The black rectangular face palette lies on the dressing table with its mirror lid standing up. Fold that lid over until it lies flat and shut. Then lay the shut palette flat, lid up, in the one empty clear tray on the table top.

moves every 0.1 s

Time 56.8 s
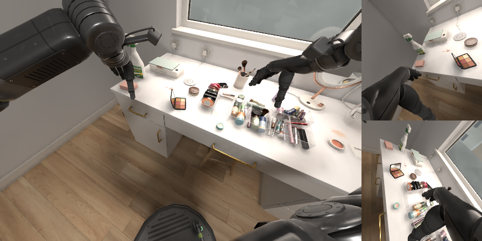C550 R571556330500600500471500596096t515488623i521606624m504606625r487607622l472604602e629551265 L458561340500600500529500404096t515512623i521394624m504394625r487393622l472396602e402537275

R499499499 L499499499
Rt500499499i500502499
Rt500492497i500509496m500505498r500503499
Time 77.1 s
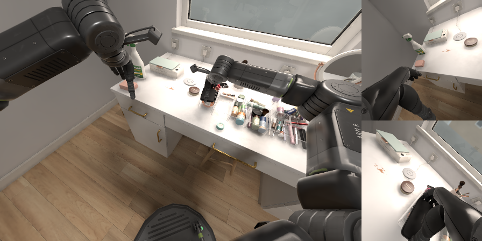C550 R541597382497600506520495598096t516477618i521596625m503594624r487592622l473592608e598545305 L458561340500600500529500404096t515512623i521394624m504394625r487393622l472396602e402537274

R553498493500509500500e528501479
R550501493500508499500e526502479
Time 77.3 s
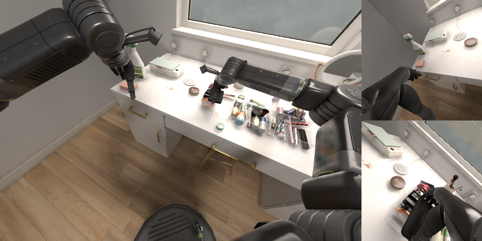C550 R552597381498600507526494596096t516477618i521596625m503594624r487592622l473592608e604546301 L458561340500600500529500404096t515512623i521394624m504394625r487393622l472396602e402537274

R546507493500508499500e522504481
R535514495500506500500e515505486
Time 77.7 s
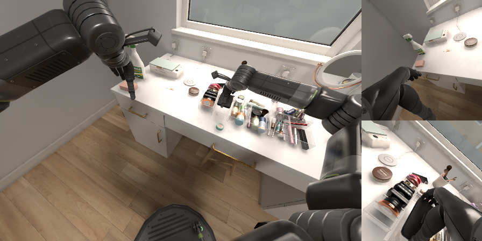C550 R564604380498600506533495594096t516477618i521596625m503594624r487592622l473592608e610548295 L458562340500600500529500404096t515512623i521394624m504394625r487393622l472396602e402537275

hold
R499501499
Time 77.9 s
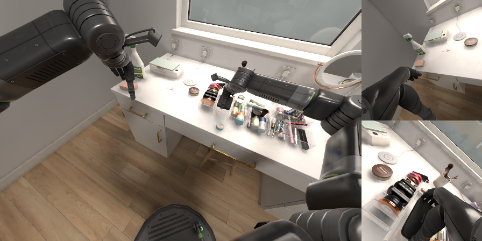C550 R564605380498600506533495594096t516477618i521596625m503594624r487592622l473592608e610549295 L458562340500600500529500404096t515512623i521394624m504394625r487393622l472396602e402537274

R499498499
hold
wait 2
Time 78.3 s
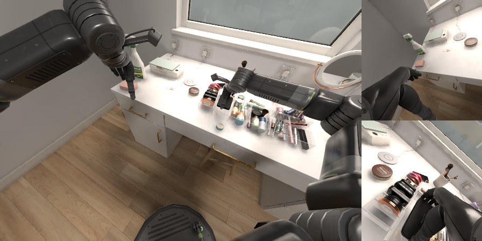C550 R564605380499600506533495594096t516477618i521596625m503594624r487592622l473592608e610549295 L458562340500600500529500404096t515512623i521394624m504394625r487393622l472396602e402537274

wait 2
R499497499
hold
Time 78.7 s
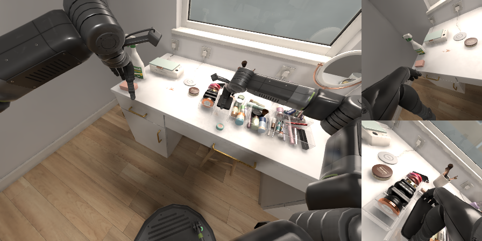C550 R564605380499600506533495594096t516477618i521596625m503594624r487592622l473592608e610549295 L458562340500600500529500404096t515512623i521394624m504394625r487393622l472396602e402537274

hold
hold
R500506499
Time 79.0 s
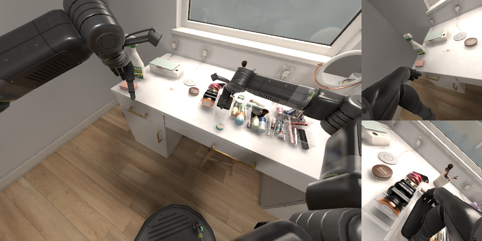C550 R564605380499600506533494594096t516477618i521596625m503594624r487592622l473592608e610549295 L458562340500600500529500404096t515512623i521394624m504394625r487393622l472396602e402537274

R501514499
R501521498
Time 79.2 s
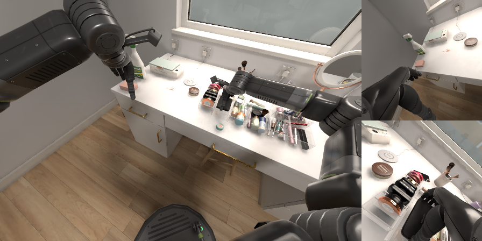C550 R564609380499600506533495594096t516477618i521596625m503594624r487592622l473592608e610550295 L458562340500600500529500404096t515512623i521394624m504394625r487393622l472396602e402537274

R500522498
R500521499
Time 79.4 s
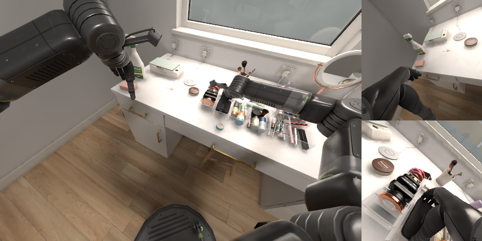C550 R564614379499600506533495594096t516477618i521596625m503594624r487592622l473592608e610551295 L458562340500600500529500404096t515512623i521394624m504394625r487393622l472396602e402537274

R500518499
R499514499
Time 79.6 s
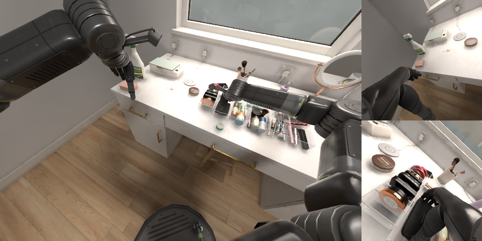C550 R565618380499600506533495594096t516477618i521596625m503594624r487592622l473592608e610553295 L458562340500600500529500404096t515512623i521394624m504394625r487393622l472396602e402537274

R499510499
R499505499
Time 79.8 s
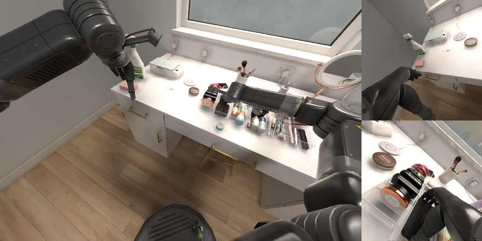C550 R564620380499600506533495594096t516477618i521596625m503594624r487592622l473592608e609554296 L458562340500600500529500404096t515512623i521394624m504394625r487393622l472396602e402537274

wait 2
Rt500501500i500499500m500503500r500505500l500498501
Ri500499500m500506500r500506499
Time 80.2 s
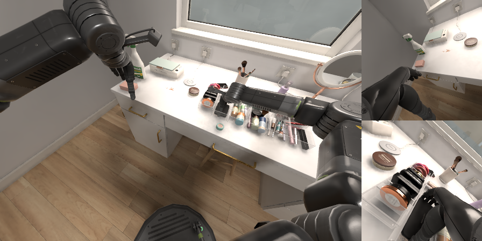C550 R564620380498600506533495594096t516477618i521596625m503594624r487592622l473592608e609554296 L458562340500600500529500404096t515512623i521394624m504394625r487393622l472396602e402537274

Ri500499500m500507500r500508499
Rt500500501m500504500r500504500l500501500
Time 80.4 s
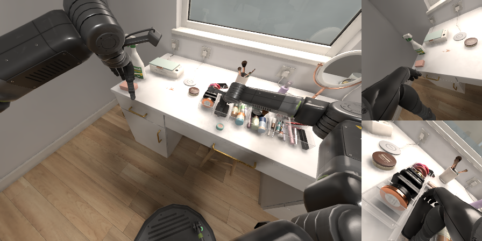C550 R564620380498600506533495594096t516477618i521597625m503598624r487596622l473590609e609554296 L458562340500600500529500404096t515512623i521394624m504394625r487393622l472396602e402537274

Ri500497501m500499500r500499500l500502499
Ri500496501m500495500l500503499
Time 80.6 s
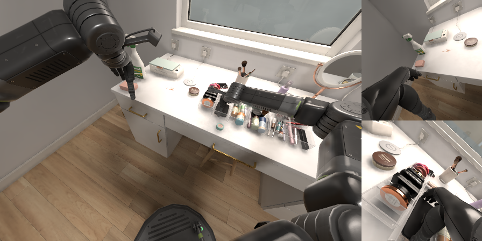C550 R564620380499600506533495594096t516476618i521597625m503599625r487599622l473592608e609554296 L458562340500600500529500404096t515512623i521394624m504394625r487393622l472396602e402537274

hold
hold
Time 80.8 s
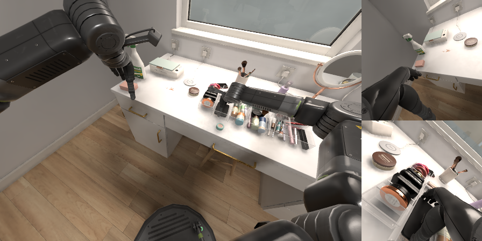C550 R564620380498600506533495594096t516476618i522596625m503596625r487597622l473592608e609554296 L458562340500600500529500404096t515512623i521394624m504394625r487393622l472396602e402537274

hold
R500490499
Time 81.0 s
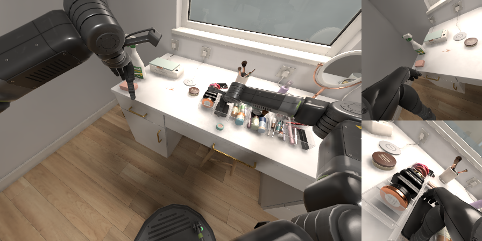C550 R564620380498600506533495594096t516476618i522596625m503595625r487597622l473593608e609554296 L458562340500600500529500404096t515512623i521394624m504394625r487393622l472396602e402537274

R500479499
R500466499e503488498
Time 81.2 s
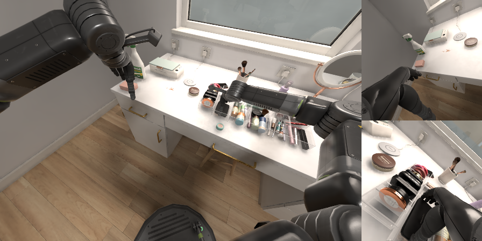C550 R565617380499600506533495594096t516476618i521595626m503595625r487597622l473593608e610553295 L458562340500600500529500404096t515512623i521394624m504394625r487393622l472396602e402537274

R498459498e503485498
R498454497i500503499m500502500
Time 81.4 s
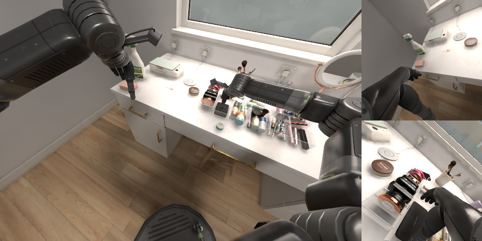C550 R564609379498600507533494594096t516477619i521593626m503595625r487597622l473593608e610550295 L458561340500600500529500404096t515512623i521394624m504394625r487393622l472396602e402537274

R498455493m501502500
R494458483
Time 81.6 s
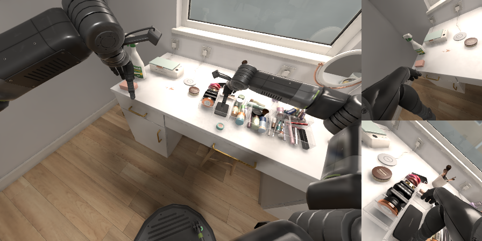C550 R564600378499600507533494594096t516477619i521596625m503596625r487597622l473593608e611547294 L458561340500600500529500404096t515512623i521394624m504394625r487393622l472396602e402537274

R491463473m501501501
R490471471r501500500
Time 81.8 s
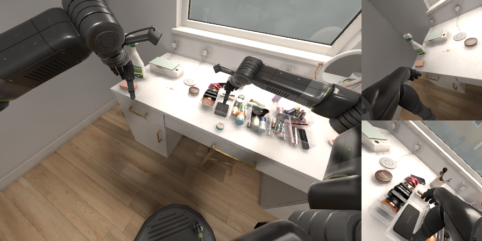C550 R562592374499600507533494594096t516477619i521597625m504597625r487597622l473593608e613545292 L458561340500600500529500404096t515512623i521394624m504394625r487393622l472396602e402537274

R492481477
R495490487
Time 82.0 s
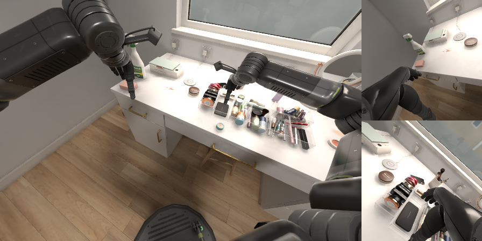C550 R561588369499600507533494594096t516477619i521597625m504597626r488597622l473593608e614545291 L458561340500600500529500404096t515512623i521394624m504394625r487393622l472396602e402537275

R498496495
hold
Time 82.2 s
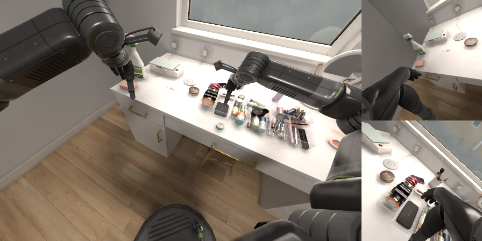C550 R560587368499600507533494594096t516477619i521597625m504597626r488597622l473593608e614544290 L458561340500600500529500404096t515512623i521394624m504394625r487393622l472396602e402537275

hold
hold
